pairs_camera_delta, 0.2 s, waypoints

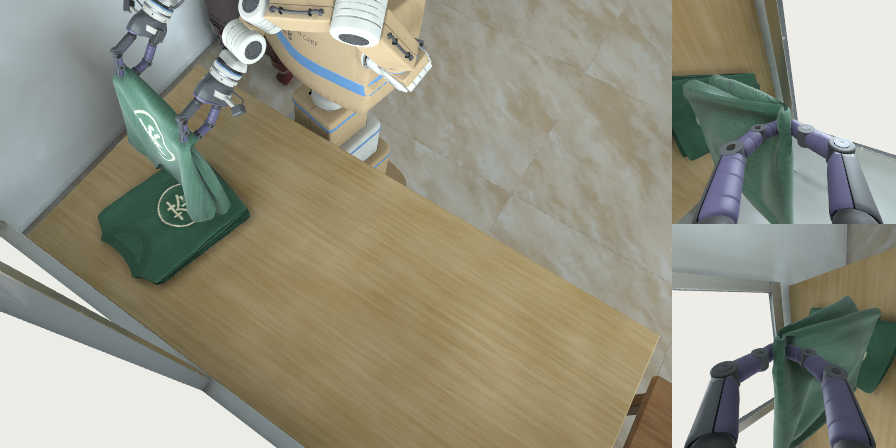R -475 -341 1151, -57 74 35, 44 -8 89, 3, tips 0 -13 144, 0 7 144. L -316 -185 1085, -57 74 35, -44 8 -89, 3, tips 0 11 144, 0 -9 144. Base. Camera 2117, 1 -39 -92

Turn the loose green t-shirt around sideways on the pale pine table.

R: position x=+0 y=+0 z=+0 rotation rx=+0.0 ry=+0.0 rz=+0.1 grip=-3 thumb thumb_x=+0 thumb_y=+21 thumb_z=-11 index index_x=+0 index_y=-27 index_z=-17 | L: position x=+0 y=+0 z=+0 rotation rx=+0.0 ry=+0.0 rz=+0.1 grip=-3 thumb thumb_x=+0 thumb_y=-19 thumb_z=-10 index index_x=+0 index_y=+28 index_z=-17 | base forward=+0 left=+0 turn_left=+0.0
